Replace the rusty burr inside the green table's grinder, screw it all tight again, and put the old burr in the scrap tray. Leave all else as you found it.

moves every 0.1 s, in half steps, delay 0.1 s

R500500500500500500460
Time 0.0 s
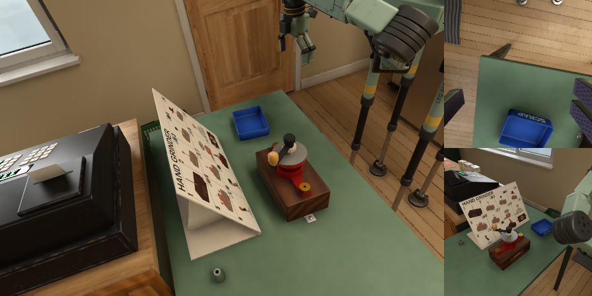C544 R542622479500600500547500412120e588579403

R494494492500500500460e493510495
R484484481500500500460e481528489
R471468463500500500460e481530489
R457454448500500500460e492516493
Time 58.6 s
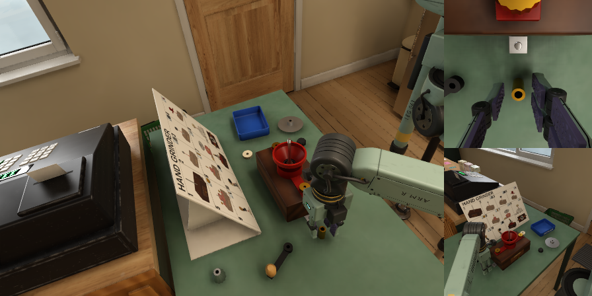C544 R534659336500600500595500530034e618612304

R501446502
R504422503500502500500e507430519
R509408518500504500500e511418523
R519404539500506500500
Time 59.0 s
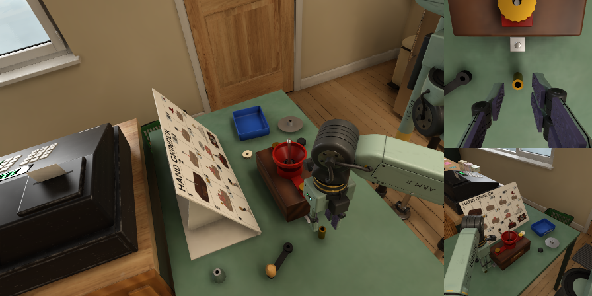C544 R535649336500600500596500529035e618605306

R526414561500510500500
R528424575500512500500
R522430585500512500500e475466517
R514434591502512499500e460468518
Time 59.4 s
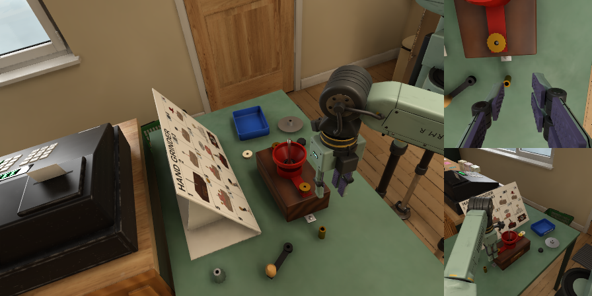C544 R539630348499600500597501523035e618593310

R500440596501514497500
R490446598501514497500
R475454599502514499500
R460460600502514499500e406474540
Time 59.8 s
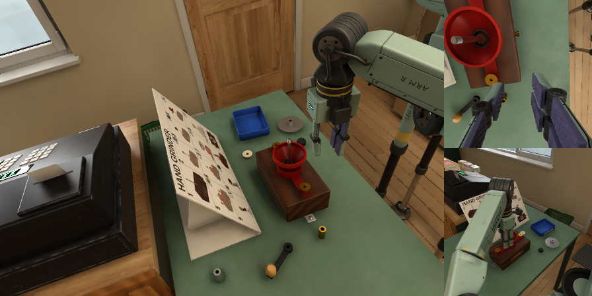C544 R540617367500600499599500514035e609584316

R443474593500514500500e381502539
R430494584500514500500e385508543
R424520573501514502500
R426546559501512502500
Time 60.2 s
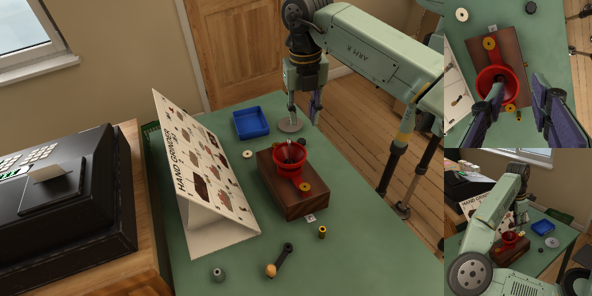C544 R529611386500600500600500504035e586582325

R437574540501510502500
R457598521501508502500
R477604507501506502500
R491594500
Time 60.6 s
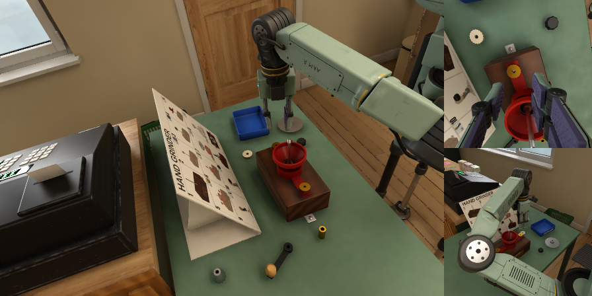C544 R516625396501600499600499496035e573586330

R497574499
R502552499
R502526499
hold
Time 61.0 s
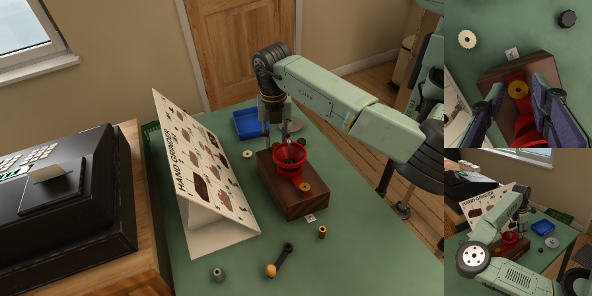C544 R515641396500600500600500495035e572593327

R500502500
hold
hold
R500500500500500500466
hold
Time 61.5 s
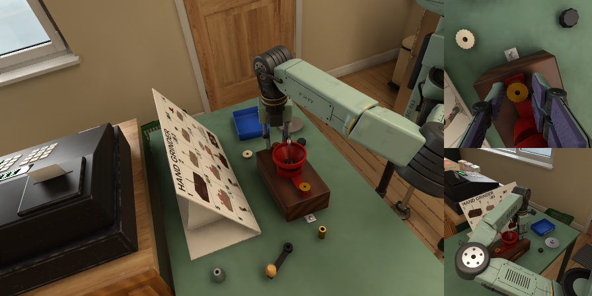C544 R515642396500600500600500495035e572594327

hold
hold
hold
hold
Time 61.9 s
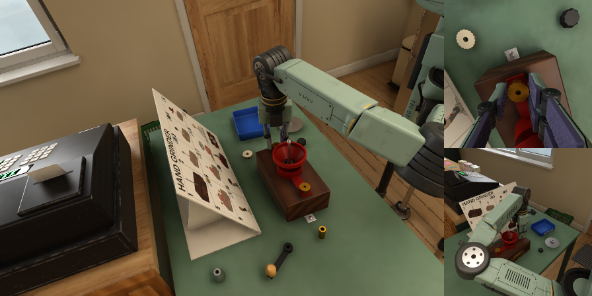C544 R515642396500600500600500495026e572594327

hold
hold
R500500500500482500500
R500500500500448500500e499504498
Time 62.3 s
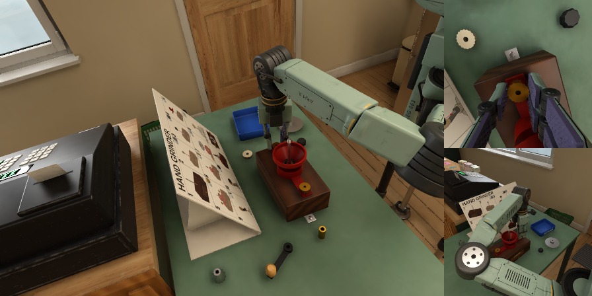C544 R515642396500600500600500496025e572594327

R499500498500414500500e502500499
R499500498502390499500e499504498
R502500499502380499500e497506499
R502500499500376500500e499502498
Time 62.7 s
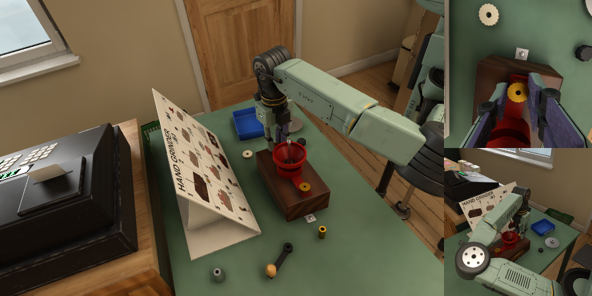C544 R515642396500600500582500557025e572594327

R502500499500374500500e497506499
R502500499500374500500e501498502
R502500499502376499500e500502500
R503500501502376499500e500500500
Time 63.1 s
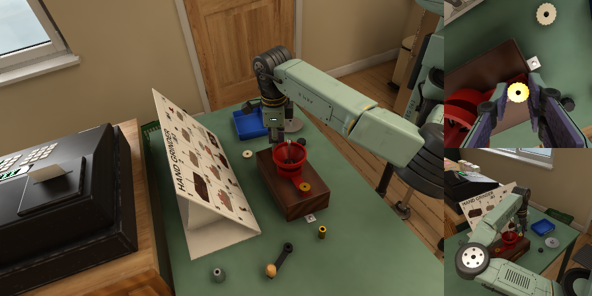C544 R515642396500600500508500600025e572594326

R503500501502374499500e500500500
R501500502502374499500e498502501
R501500502502376499500e501496502
R501500502502378499500e498502501
